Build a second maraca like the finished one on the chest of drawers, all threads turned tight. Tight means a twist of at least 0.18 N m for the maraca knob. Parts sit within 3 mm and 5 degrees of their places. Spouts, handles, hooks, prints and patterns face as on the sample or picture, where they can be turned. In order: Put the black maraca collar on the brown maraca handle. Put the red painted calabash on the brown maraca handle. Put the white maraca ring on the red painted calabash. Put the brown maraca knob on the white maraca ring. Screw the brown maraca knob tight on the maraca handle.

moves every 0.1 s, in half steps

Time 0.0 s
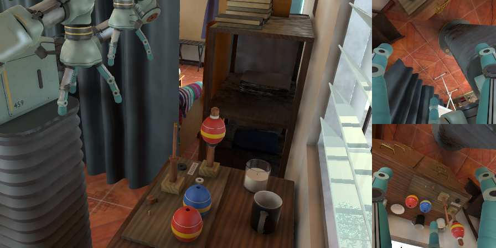C526 R440582440500600500536500593142t500418647i571541647m429541647e410544381 L453573515500600500464500407142t500582647i571459647m429459647e461542578

R497498499 L497498499
B503504502
B510513505
B520526510
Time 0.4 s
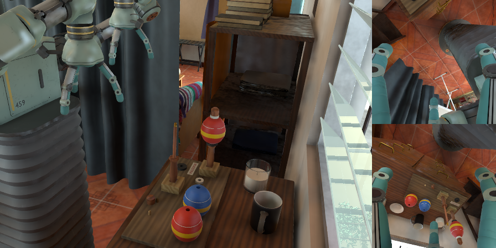C526 R442582442500600501535499593142t500418647i571541647m429541647e413544382 L454573516501600501465501406142t500582647i571459647m429459647e463542580

L509502508 B528537514
B533543517
B534543517
B530538515
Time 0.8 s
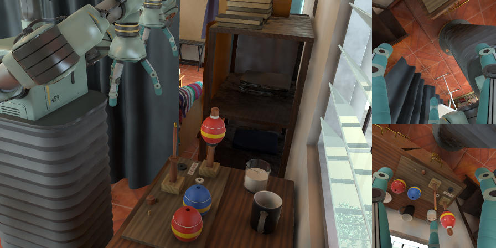C526 R468583460499600500531501595142t500418647i571541647m429541647e436544397 L476574535499600500469499405142t500582647i571459647m429459647e477542597

B522529511
B512516507
hold
hold
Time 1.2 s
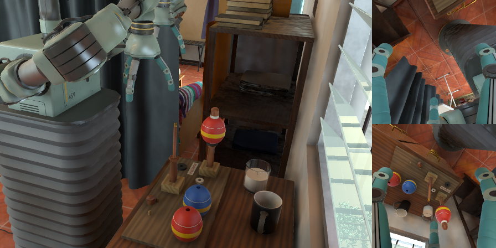C526 R472582465500600500529500596142t500418647i571541647m429541647e446544402 L479573540500600500471500404142t500582647i571459647m429459647e484541603

hold
hold
hold
hold
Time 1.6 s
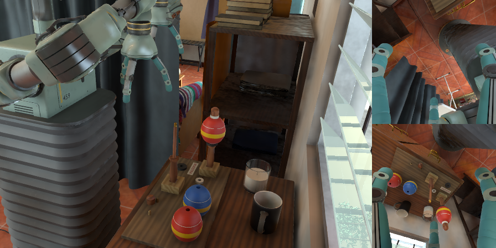C526 R472582464500600500529500596142t500418647i571541647m429541647e446544403 L479574539500600500471500404142t500582647i571459647m429459647e483542604

hold
hold
hold
hold
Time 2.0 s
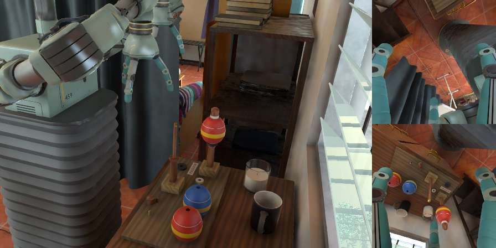C526 R472582465500600500529500596142t500418647i571541647m429541647e447544403 L479573540500600500471500404142t500582647i571459647m429459647e483542604

hold
R497500490 L501506497t500496500i496502500m504502500
R494502478 L503514494t500488500i489506500m511506500
R486504452 L505524485500502500500t500488500i490506500m510506500
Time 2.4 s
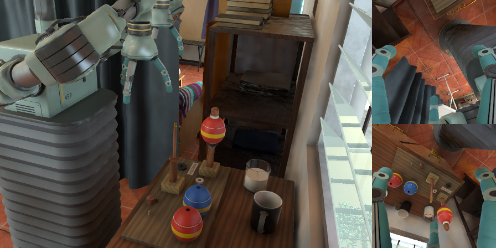C526 R472583462500600500529500596142t500418647i571541647m429541647e445544401 L480575539500600500471500404132t500574647i564463647m436463647e484543603

R479504429 L506530478500504500500t500490500i491506500m509506500
R473506402 L506540471t500494500i491506500m509506500
R469508386 L508550465501504497500t500495500i490506500m510506500
R468510377 L512560461501506497500t500495500i490505500m510505500
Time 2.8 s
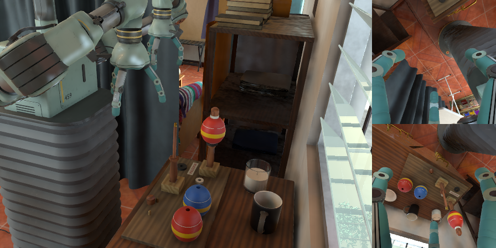C526 R467584444500600500529500596142t500418647i571541647m429541647e434546389 L482584534500600500468500405108t500565647i553470647m447470647e488547600

R468510377 L515568459500506500500t500494500i490505500m510505500
R470508381 L518572459500506500500t500493500i490505500m510505500
R470508385 L520574458500506500500t500492500i490506500m510506500
R472508396 L518574459499506498500t500491500i490506500m510506500
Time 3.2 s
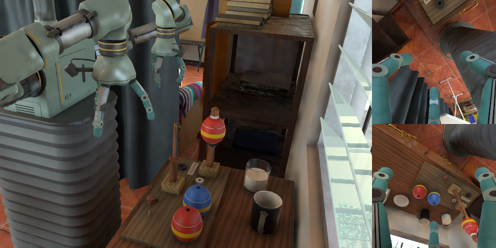C526 R462587421500600501529499596142t500418647i571541647m429541647e416550377 L486598526500600501464501407085t500556647i541476647m459476647e494554594

R476506410 L518574459499506498500t500491500i490506500m510506500
R482504437 L518574459499506498500t500491500i489506500m511506500
R489502460 L520572458500506500500t500491500i494503500m506503500
R494500482 L521572460500506500500t500488500i495503500m505503500
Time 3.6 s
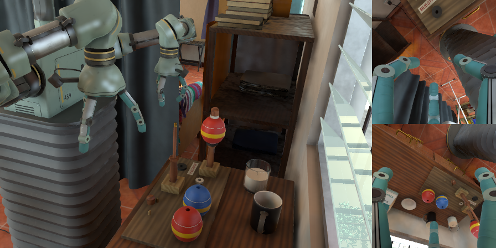C526 R459588409500600501529499596142t500418647i571541647m429541647e405552372 L489612517500600501461501408062t500545647i531482647m469482647e499563587

L521572460499506498500t500488500i496502500m504502500
L519574461t500495499i498501499m502501499
R498496504 L519574461499504498500t500496499i493504498m507504498
L518572459500504500500t500496500i499501500m501501500
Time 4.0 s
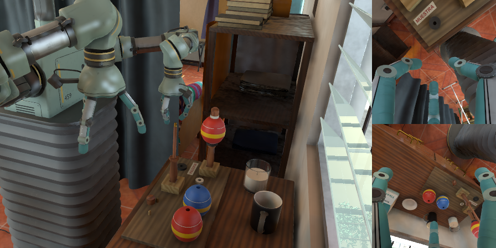C526 R459588409500600500529500596142t500418647i571541647m429541647e404552372 L494626510501600501458501409048t500536646i526485646m474485646e502571579

L518572459500504500500t500496499i497502499m503502499
L521572460t500492499i493504498m507504498e510556462
L522572462t500499500i502499500m498499500
L522568466t500500501
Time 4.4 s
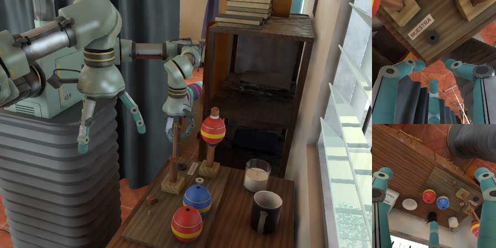C526 R459588409500600500529500596142t500418647i571541647m429541647e404552372 L498640502500600501457501410041t500530646i524486645m476486645e504581572

L521560472497498499500m495497502
L517548478497494499500
L513540483
L511528487500494500500
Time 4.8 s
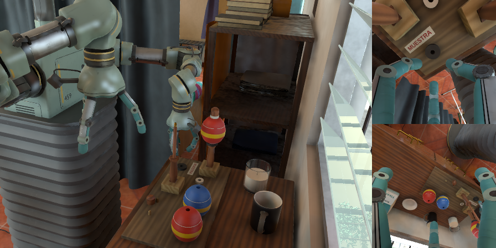C526 R459588409500600500529500596142t500418647i571541647m429541647e404552372 L501650497500600501459501409048t500532647i527484646m472484647e504587568

L507520492
hold
L501502502
L499498503
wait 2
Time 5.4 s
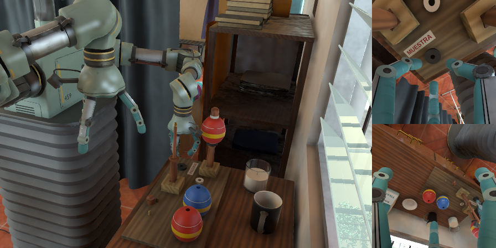C526 R459588409500600500529500596142t500418647i571541647m429541647e404552372 L502652496500600501460501408048t500532647i527484646m472484647e504589566

hold
hold
R499494505 L498496504
R497494506 L499494505
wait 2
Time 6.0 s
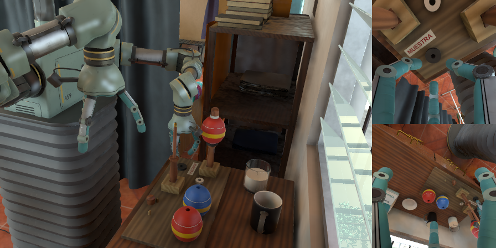C526 R459587409500600500529500596142t500418647i571541647m429541647e404552372 L502651497500600501460501408048t500532647i527484646m472484647e504589566

hold
L500508500
L502522499498498501500
L503542498498496501500
L505552497
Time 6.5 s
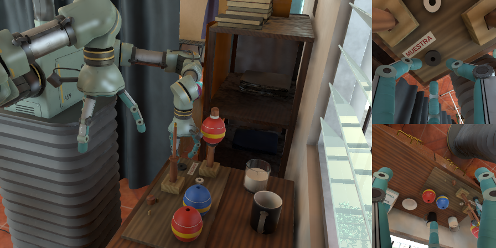C526 R459587409500600500529500596142t500418647i571541647m429541647e404552372 L503655496500600500462500408048t500532647i528484646m472484647e504592566

L503548498
L502536499
L498518501
L498506501499500498500
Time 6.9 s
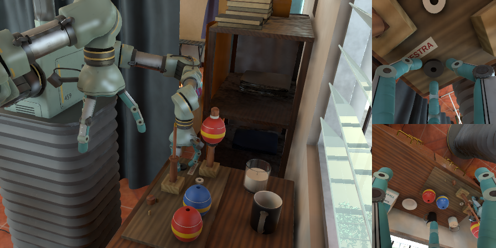C526 R459587409500600500529500596142t500418647i571541647m429541647e404552372 L504663495500600500462500407048t500532647i528484646m472484647e503596565

hold
hold
Lt500496500i498502501m504503500
Lt500495500i497502501m505503500
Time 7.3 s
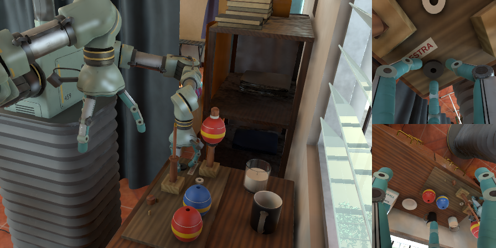C526 R459587409500600500529500596142t500418647i571541647m429541647e404552372 L504663495500600500462500407045t500530647i527485647m474485647e503597565

Lt500495500i496502501m505503500
Lt500495500i495503500m505503500
Lt500495500i495503500m505503500
Lt500495500i495503500m505503500
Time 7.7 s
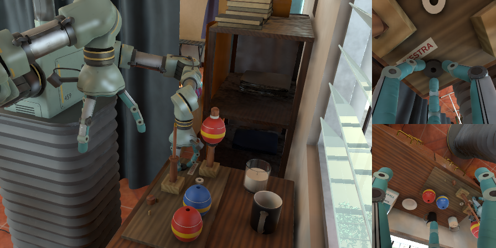C526 R459587409500600500529500596142t500418647i571541647m429541647e404552372 L504663495500600500462500407032t500524647i522488647m480488647e503597565

Lt500495500i495503500m505503500
Lt500498499i496502498m503502498
Lt500495497i492505496m508505496
Lt500495497m508504496
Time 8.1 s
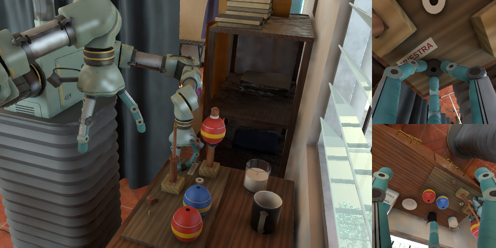C526 R459587409500600500529500596142t500418647i571541647m429541647e404552372 L504663495500600500462500407024t500520646i518490646m483491646e503597565

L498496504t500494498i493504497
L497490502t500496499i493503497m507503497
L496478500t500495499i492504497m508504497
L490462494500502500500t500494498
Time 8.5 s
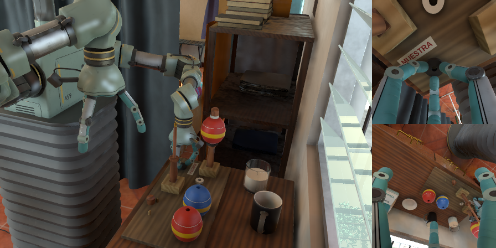C526 R459587409500600500529500596142t500418647i571541647m429541647e404552372 L503661495500600500462500407023t500519646i517490646m484491646e504596565

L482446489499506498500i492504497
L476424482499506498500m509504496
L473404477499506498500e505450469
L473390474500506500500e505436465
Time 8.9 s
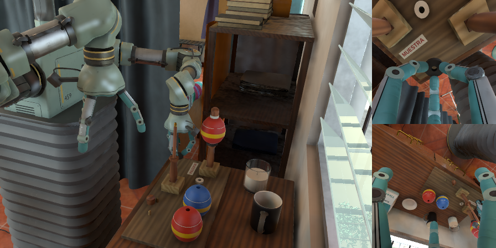C526 R459587409500600500529500596142t500418647i571541647m429541647e404552372 L499646491501600499459500409020t500518645i516491645m485492645e505588562

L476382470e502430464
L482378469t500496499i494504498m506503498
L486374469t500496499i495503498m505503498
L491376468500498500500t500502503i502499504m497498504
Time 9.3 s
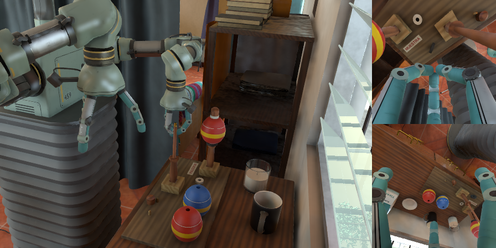C526 R459587409500600500529500596142t500418647i571541647m429541647e404551372 L496624485501600500457500409002t500511643i508496642m494496642e505573556

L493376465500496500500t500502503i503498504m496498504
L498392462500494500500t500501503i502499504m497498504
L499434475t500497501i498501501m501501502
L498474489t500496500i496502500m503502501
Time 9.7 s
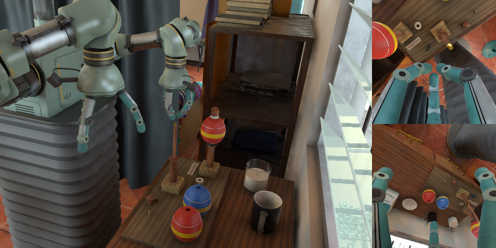C526 R459587409500600500529500596142t500418647i571541647m429541647e404552372 L496607478501600500460500408007t500512647i510494647m491495647e502559548

Lt500495500i495502500m504502500
Lt500495500i496502500m505503500
Lt500504500i504497500m495497500
L497506506500502500500t500514500i512493500m487493500
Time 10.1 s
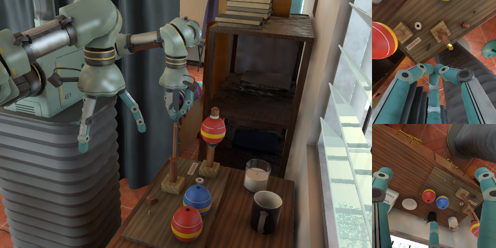C526 R459587410500600500529500596142t500418647i571541647m429541647e405551372 L496607479501600500460500408005t500511647i509495647m491495647e502559548

L494518510500504500500t500521499i519489499m480489499
L494536517500506500500t500518500i517491500m483490500
L495554524500506500500t500511500i511494500
L497572530500506500500
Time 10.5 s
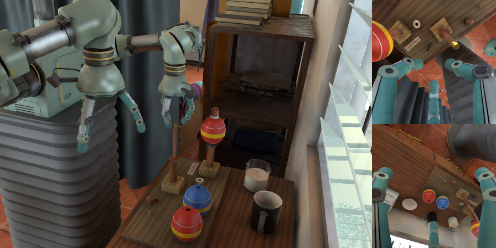C526 R459587409500600500529500596142t500418647i571541647m429541647e404552372 L495615481501600500457500410046t500531647i526485647m473485647e503563550

L499586533500506500500
L500596532
L503600533500504500500
L505600532500504500500e506576531
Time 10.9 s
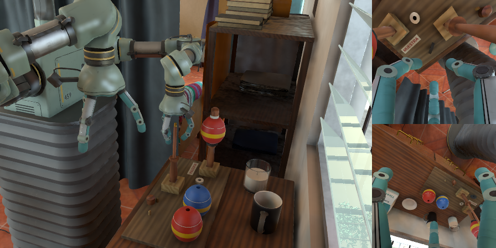C526 R459587409500600500529500596142t500418647i571541647m429541647e404552372 L496633487501600500454500411048t500532647i527484647m472484647e505574556

L505594532498504501500
L505584529498504501500
L505570525500504500500
L504552519
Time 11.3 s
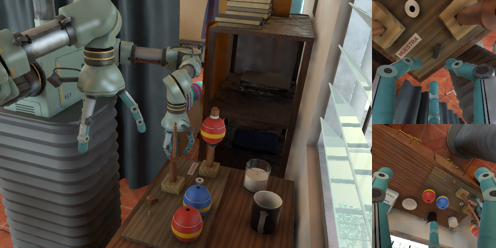C526 R459587409500600500529500596142t500418647i571541647m429541647e404552372 L497649492500600500452500412048t500532647i527484647m472484647e505586561

L503534512500502500500
L502514508
L499504505
hold
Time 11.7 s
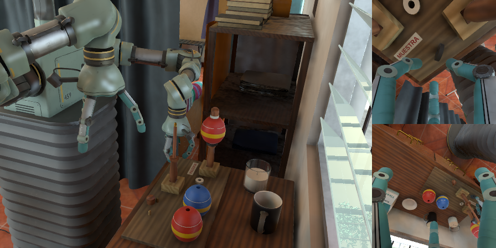C526 R459587409500600500529500596142t500418647i571541647m429541647e404552372 L497652493500600500451500413048t500532647i527484647m472484647e504589563

hold
hold
L499508503
L499518503
L501530502
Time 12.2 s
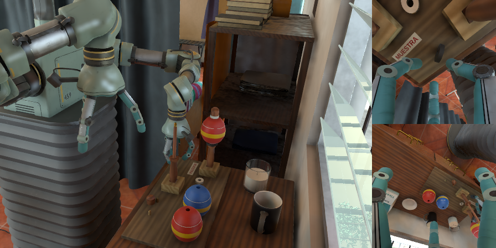C526 R459587409500600500529500596142t500418647i571541647m429541647e404552372 L497655493500600500451500413048t500532647i527484647m472484647e504590563

L503532501
L505526501
L509512504
L512502505
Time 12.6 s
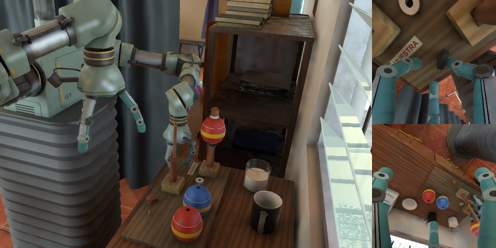C526 R459587409500600500529500596142t500418647i571541647m429541647e404552372 L499659493500600500451500413048t500532647i527484647m472484647e504593563

L513498506
L513498506
L510496506
L507498505
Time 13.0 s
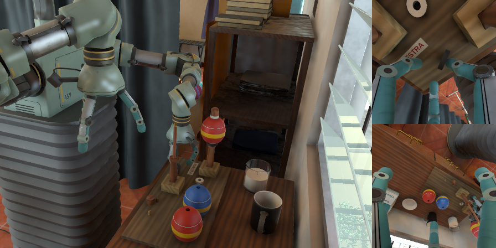C526 R459587409500600500529500596142t500418647i571541647m429541647e404552372 L501659493500600500451500413048t500532647i527484647m472484647e504593564

L502498503
hold
hold
hold
L500498496
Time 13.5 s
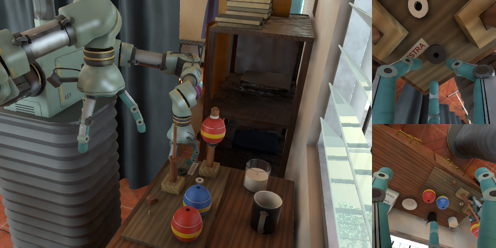C526 R459587409500600500529500596142t500418647i571541647m429541647e404552372 L502659493500600500451500413048t500532647i527484647m472484647e504593564

L505500488
L508506477
L509512472
L506516478
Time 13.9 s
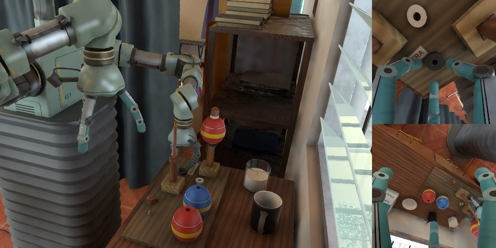C526 R459587409500600500529500596142t500418647i571541647m429541647e404552372 L503661490500600500451500413048t500532647i527484647m472484647e504593560

L503516489
hold
hold
L498498504
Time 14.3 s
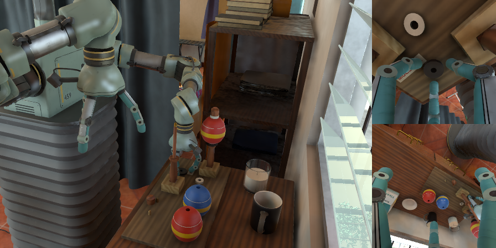C526 R459587409500600500529500596142t500418647i571541647m429541647e404552372 L504663488500600500451500413048t500532647i527484647m472484647e504595558

hold
hold
Lt500496500i496502500m504502500
Lt500495500m505503500
Lt500495500i496502500
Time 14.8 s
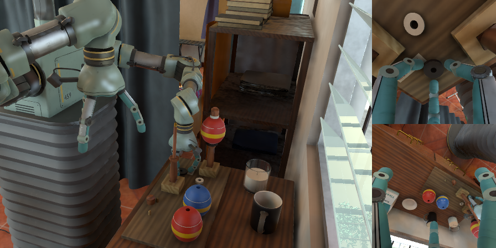C526 R459587409500600500529500596142t500418647i571541647m429541647e404552372 L504663488500600500451500413040t500528647i525486647m476486647e504595558

Lt500495500i496503500m505503500
Lt500495500i496503500m505503500
Lt500495500i496503500m505503500
L499498503t500495500i495502500m505503500
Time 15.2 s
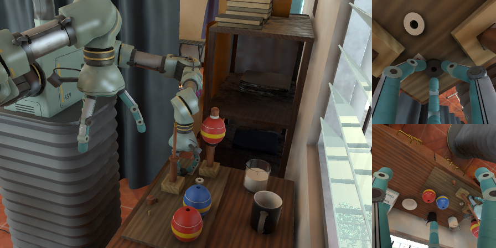C526 R459587409500600500529500596142t500418647i571541647m429541647e404552372 L504663488500600500451500413030t500523647i521488647m480489647e504595558

Lt500499500i499500500m501501500
Lt500496498i494503497m506504497
Lt500495497i492504496m508505495
L499498503t500494498i492505497m509505496
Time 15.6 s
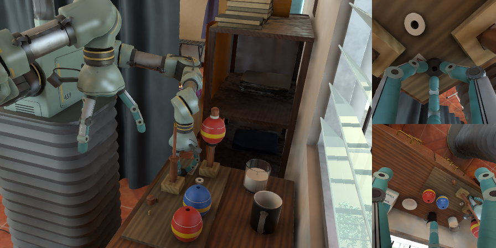C526 R459587409500600500529500596142t500418647i571541647m429541647e404552372 L504663488500600500451500413023t500519645i517490645m484491645e504595558

L497490502t500495499
L495478503i493504497m507504497
L486462504499504498500t500494498i492504497m508504497
L479446503499506498500t500493497i491505496m509505496
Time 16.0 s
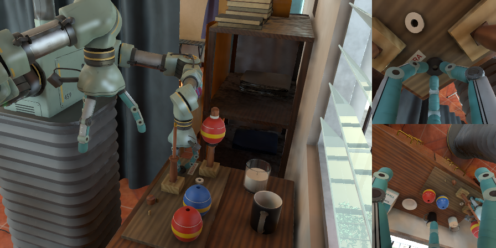C526 R459587409500600500529500596142t500418647i571541647m429541647e404552372 L502659488500600499450500413022t500520646i516490646m485492646e504593558

L473422497499508498500t500492496i490506495m510505495e504460495
L474400492499506498500
L479384487t500490496i489507494m512506494
L484378484500502500500
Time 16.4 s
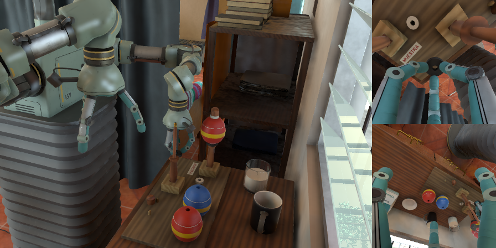C526 R459587409500600500529500596142t500418647i571541647m429541647e404552372 L498640486502600499447500415022t500520646i516490646m485491646e505583557

L487376482
L490376478
L494376478501498502500
L496378472501496502500
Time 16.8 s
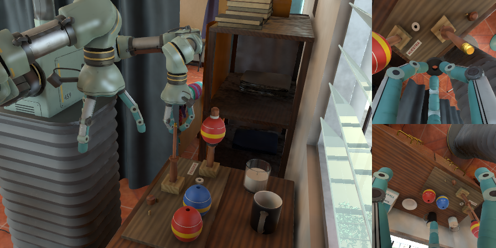C526 R459587409500600500529500596142t500418647i571541647m429541647e404552372 L497617481501600499447500415022t500519646i516489646m485491646e504566553

L498382464501494502500e479426456
L499388454500494500500
L500408444500496500500
L500428440500496500500
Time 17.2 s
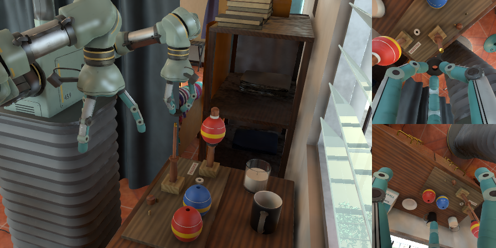C526 R459587409500600500529500596142t500418647i571541647m429541647e404552372 L497598472500600500450500413022t500519646i516489646m485491646e499552543

L500454452
L498472469
L497488488
L499494498
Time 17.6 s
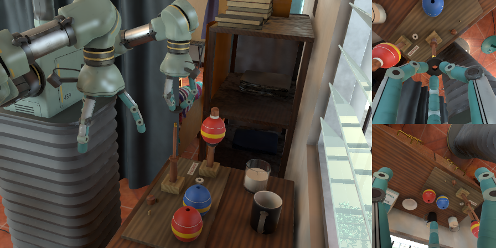C526 R459587409500600500529500596142t500418647i571541647m429541647e405551372 L497594466500600500451500413022t500519646i516489646m485491646e495547536

hold
hold
hold
hold
